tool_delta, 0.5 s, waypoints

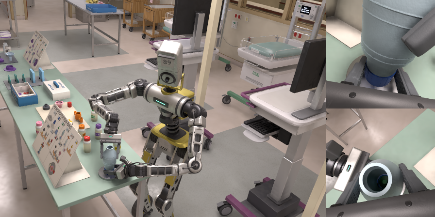R -184 1036 1371, 4 79 -62, -100 0 -7, 71. L -185 1127 1382, -84 35 42, 45 0 89, 52. Base. Camera 1159, 5 46 88, 100 -10 0

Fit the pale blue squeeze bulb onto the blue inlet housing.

R491500511500500500490 L500499500500500500490
